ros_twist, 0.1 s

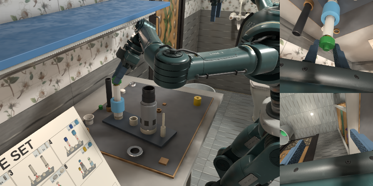R 309 -298 1191, 0 0 -100, 0 100 0, 110. L 539 284 1047, 43 32 -84, -60 80 0, 35. Base. Camera 67 1016 1427, 40 -79 -46, -89 -45 -1

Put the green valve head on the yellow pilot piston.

right_twist: {linear: {x: 0.000, y: 0.000, z: 0.000}, angular: {x: 0.00, y: 0.00, z: 0.00}}
right_gripper: {position: 0.110}
left_twist: {linear: {x: 0.000, y: 0.002, z: -0.040}, angular: {x: 0.00, y: 0.00, z: 0.00}}
left_gripper: {position: 0.030}
cmd_vel: {linear: {x: 0.000, y: 0.000}, angular: {z: 0.00}}
